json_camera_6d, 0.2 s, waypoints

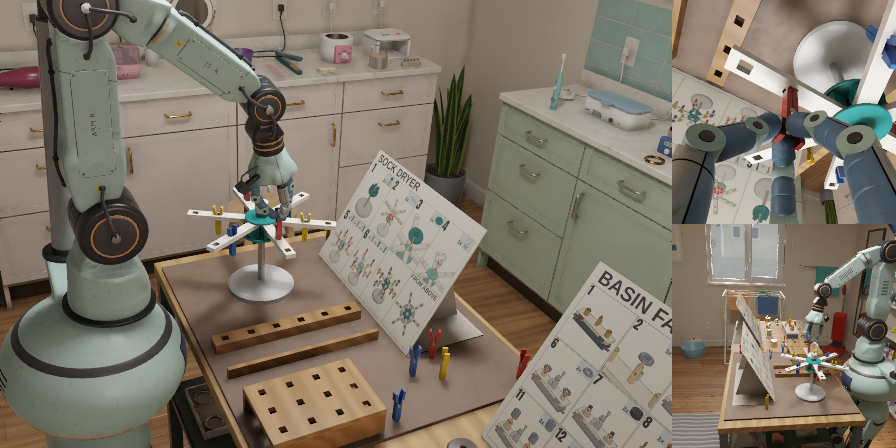R -115 -24 1406, 8 79 61, -46 -51 72, 6, tips 0 -11 146, 9 5 147, -10 5 147. Base. Camera 910, 6 -88 -48
{"arm": {"position": [-0.115, -0.024, 1.406], "rotation": [-0.883, 0.339, -0.326, -0.463, -0.511, 0.724], "gripper": 0.006, "thumb": [0.000, -0.011, 0.146], "index": [0.009, 0.005, 0.147], "middle": [-0.010, 0.005, 0.147]}, "base": [0.000, 0.000, 0.000]}

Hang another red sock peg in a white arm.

{"arm": {"position": [-0.114, -0.020, 1.408], "rotation": [-0.883, 0.340, -0.325, -0.463, -0.511, 0.724], "gripper": 0.000, "thumb": [0.000, -0.008, 0.145], "index": [0.004, 0.004, 0.145], "middle": [-0.005, 0.002, 0.144]}, "base": [0.000, 0.000, 0.000]}
